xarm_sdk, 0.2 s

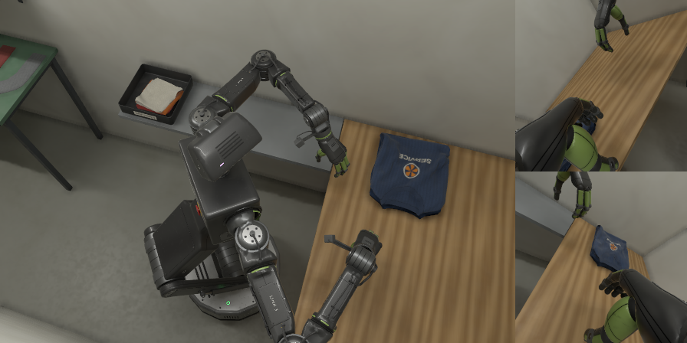R 366 -325 223, -1 0 -100, 82 57 -1, 70, tips 15 4 124, 21 89 126, 4 89 125, -12 90 121, -28 91 108. L 418 -16 222, 0 1 -100, -42 91 0, 70, tips 15 -4 124, 21 -89 125, 4 -89 125, -13 -90 121, -27 -88 110. Base. Camera -79 -570 1464, 18 44 -88, 93 -37 0
right.set_servo_cartesian([366.5, -325.5, 222.8, -179.7, -0.2, 124.5])
right.set_gripper_position(618)
right.move_thumb(14.8, 4.2, 124.2)
right.move_index(21.1, 88.9, 125.6)
right.move_middle(4.2, 89.1, 125.4)
right.move_ring(-12.2, 90.0, 121.2)
right.move_little(-27.7, 91.4, 108.4)
left.set_servo_cartesian([417.9, -15.7, 221.6, 179.7, 0.4, -154.9])
left.set_gripper_position(620)
left.move_thumb(14.9, -4.3, 124.2)
left.move_index(21.0, -89.3, 125.3)
left.move_middle(3.8, -89.4, 125.3)
left.move_ring(-12.8, -90.0, 121.3)
left.move_little(-26.8, -87.6, 109.6)
base.move(0.0, 0.0, 0.0)

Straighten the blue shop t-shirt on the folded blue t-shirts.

right.set_servo_cartesian([365.2, -324.9, 223.4, -179.7, -0.1, 124.5])
right.set_gripper_position(617)
right.move_thumb(14.8, 4.3, 124.3)
right.move_index(21.1, 89.1, 125.6)
right.move_middle(4.3, 88.7, 125.1)
right.move_ring(-12.1, 90.1, 121.2)
right.move_little(-28.2, 91.4, 108.3)
left.set_servo_cartesian([416.6, -15.2, 222.2, 179.9, 0.5, -154.9])
left.move_thumb(15.1, -4.1, 124.0)
left.move_index(21.0, -89.2, 125.1)
left.move_middle(3.9, -88.7, 125.1)
left.move_ring(-12.7, -89.6, 121.1)
left.move_little(-27.6, -91.2, 108.2)
base.move(25.1, -20.1, -2.8)
